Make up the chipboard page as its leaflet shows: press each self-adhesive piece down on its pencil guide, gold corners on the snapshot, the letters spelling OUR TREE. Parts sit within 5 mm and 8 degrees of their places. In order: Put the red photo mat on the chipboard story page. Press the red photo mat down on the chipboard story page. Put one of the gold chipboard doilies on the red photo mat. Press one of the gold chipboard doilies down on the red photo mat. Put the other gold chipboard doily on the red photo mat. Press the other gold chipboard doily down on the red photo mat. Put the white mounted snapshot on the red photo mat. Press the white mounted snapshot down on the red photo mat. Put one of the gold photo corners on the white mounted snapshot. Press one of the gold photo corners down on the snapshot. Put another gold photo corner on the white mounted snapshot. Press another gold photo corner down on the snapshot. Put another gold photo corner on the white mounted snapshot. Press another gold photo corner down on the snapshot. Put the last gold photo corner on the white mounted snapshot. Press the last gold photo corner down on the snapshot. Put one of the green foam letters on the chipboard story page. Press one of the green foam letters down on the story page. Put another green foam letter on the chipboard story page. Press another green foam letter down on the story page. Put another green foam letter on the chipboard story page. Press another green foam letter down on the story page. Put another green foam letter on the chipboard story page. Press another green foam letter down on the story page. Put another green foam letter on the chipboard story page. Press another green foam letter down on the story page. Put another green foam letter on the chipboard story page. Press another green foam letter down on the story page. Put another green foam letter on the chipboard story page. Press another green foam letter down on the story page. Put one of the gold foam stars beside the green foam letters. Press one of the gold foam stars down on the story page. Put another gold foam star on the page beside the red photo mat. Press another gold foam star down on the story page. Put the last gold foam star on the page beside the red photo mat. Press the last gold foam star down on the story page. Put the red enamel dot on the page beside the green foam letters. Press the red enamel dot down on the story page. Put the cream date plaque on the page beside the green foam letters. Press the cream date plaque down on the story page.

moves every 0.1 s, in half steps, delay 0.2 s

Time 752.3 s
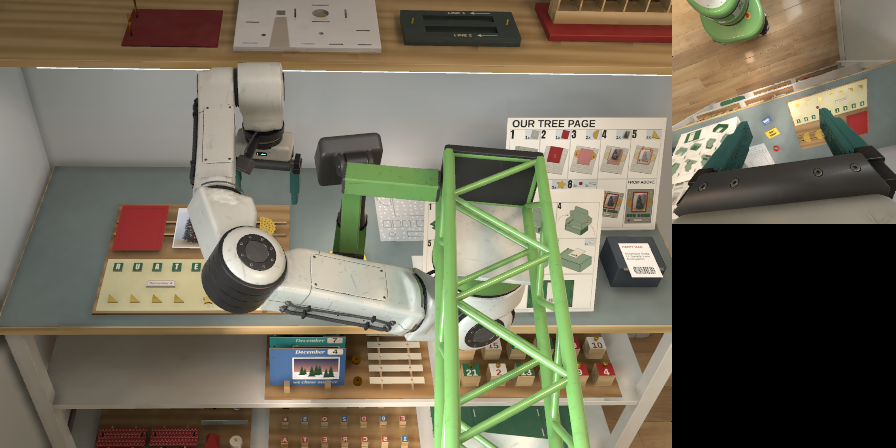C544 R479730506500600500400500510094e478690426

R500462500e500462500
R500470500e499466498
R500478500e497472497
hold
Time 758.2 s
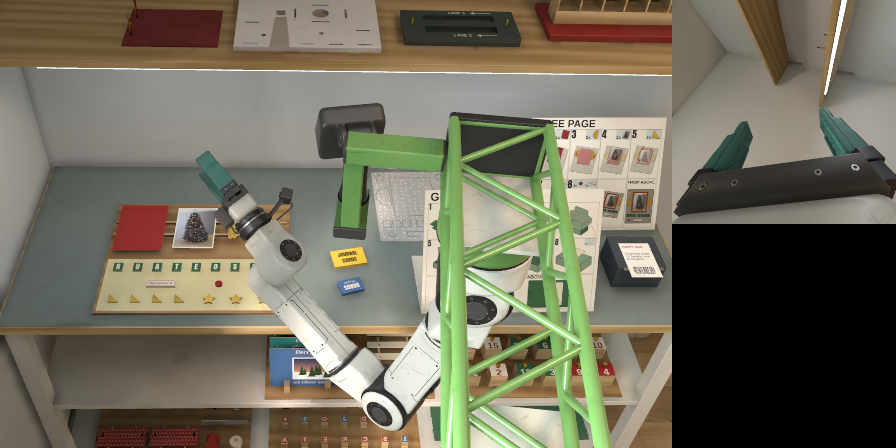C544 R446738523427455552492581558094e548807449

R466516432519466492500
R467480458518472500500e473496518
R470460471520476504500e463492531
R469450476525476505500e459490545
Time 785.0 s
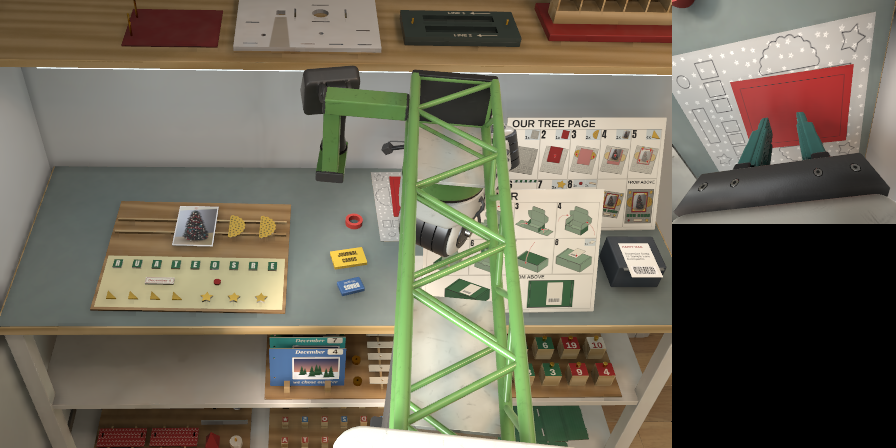C544 R569849647500600499494501600036e594757576

hold
R500498500
hold
R500498494500510500534
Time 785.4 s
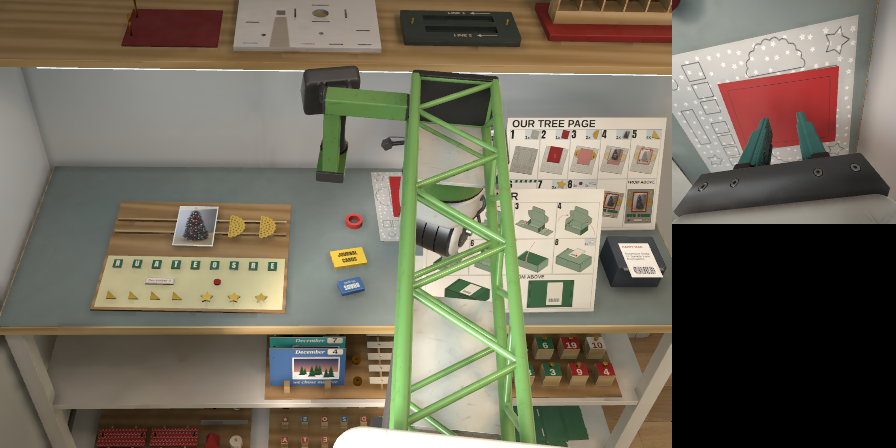C544 R569849648500600500494500600036e592757577

R501500486500526500500
R504500473502546499500
R503500463500562500500
R502498456500572500500
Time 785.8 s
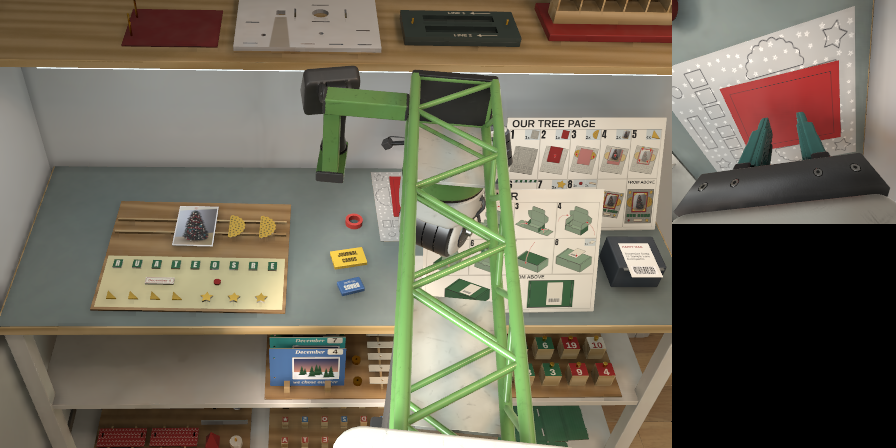C544 R569849646500600500512500599036e596756575

R501498455500576500500
R501498455500576500500
R504500455500578500500
R504500455500578500500
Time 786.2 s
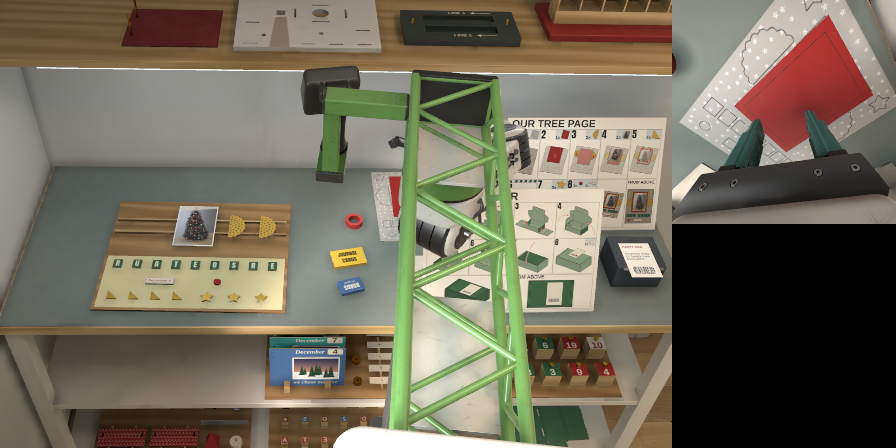C544 R569848637500600500560500580068e604753571

R504498455500578500500
R502498456498574501500
R502500456498570501500
R501506467500558500500
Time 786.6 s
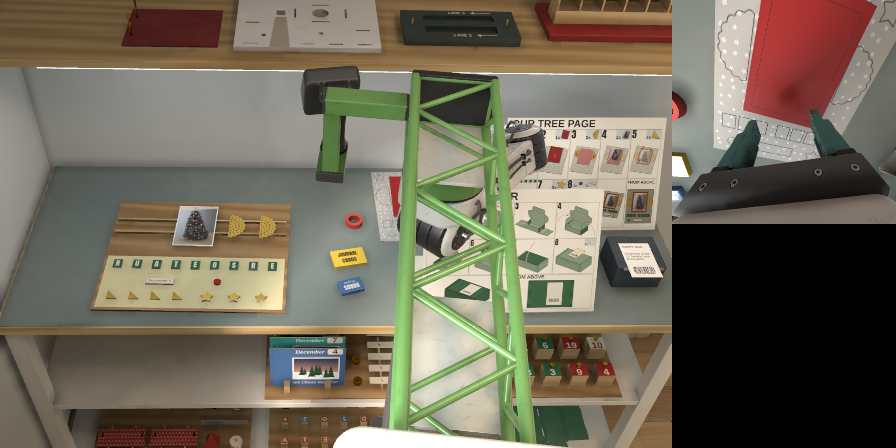C544 R570849627500600500593500536070e611750567

R500518479499538498500
R501528489497520500500
R500532494
R498526501
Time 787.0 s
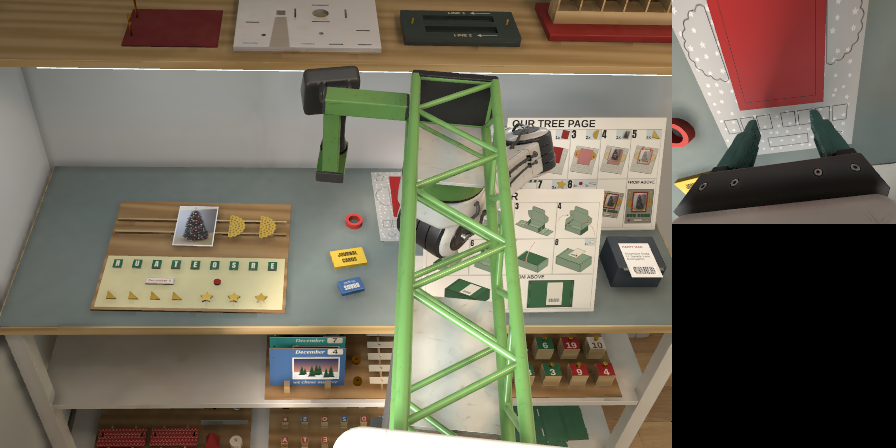C544 R570852622500600500600500506070e613751566

R498512507
R499502511
R500498513
R499500508
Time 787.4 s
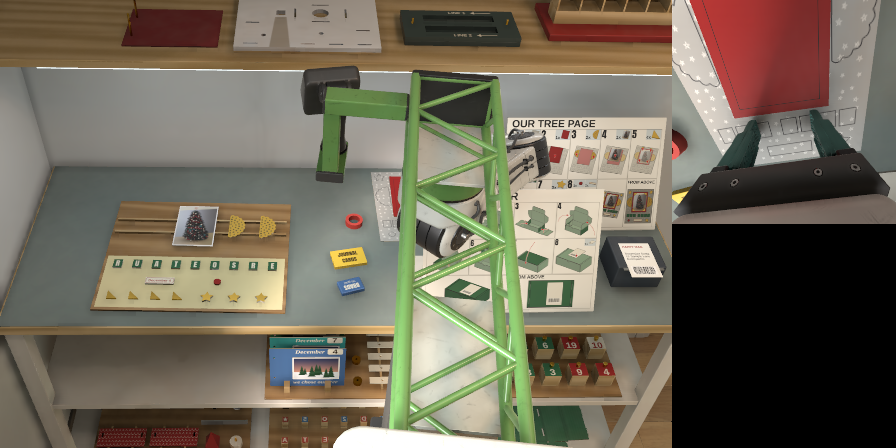C544 R570855623500600499600500506070e611754566

hold
R500492500
R500478497
R499470511502500499466
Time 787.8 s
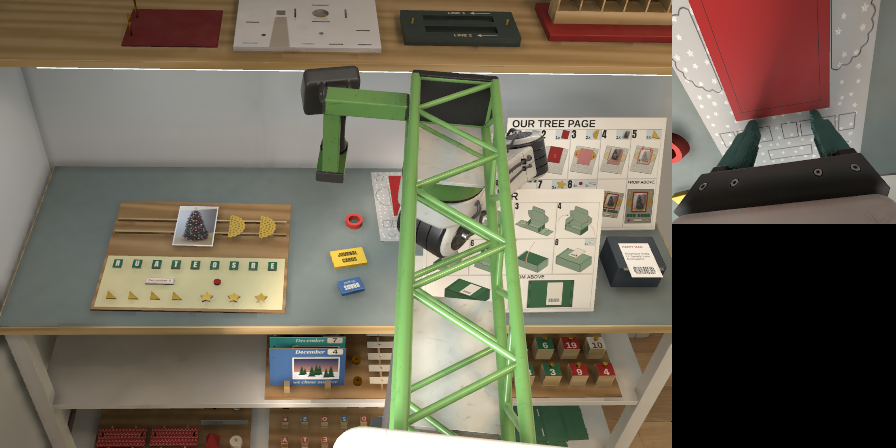C544 R570855624500600499600500506070e610754567

R498470541
R494478573
R494488597
R492496596
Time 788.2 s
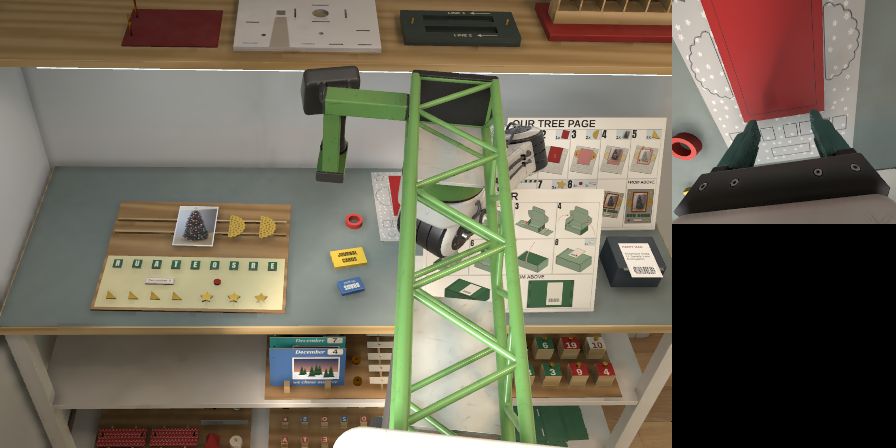C544 R570849632500600500600500506070e607752570

R494498576
R498498547
hold
R501500504
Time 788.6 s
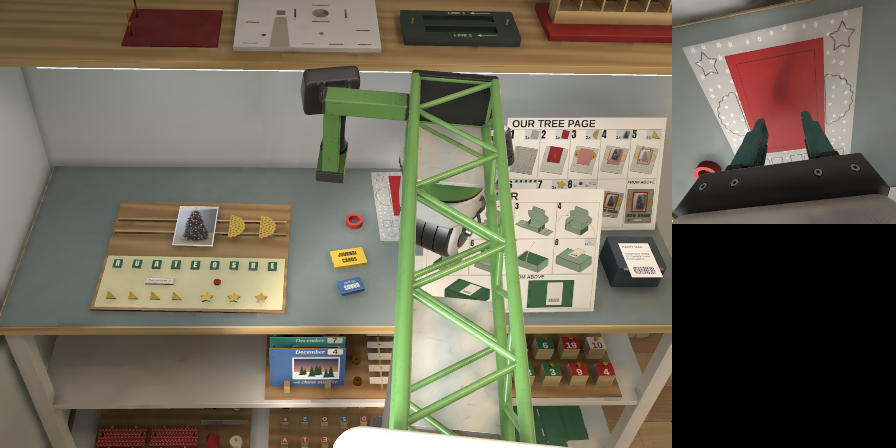C544 R569849648500600499600500506039e592757577

hold
hold
R500520500
R501540502
R500542500
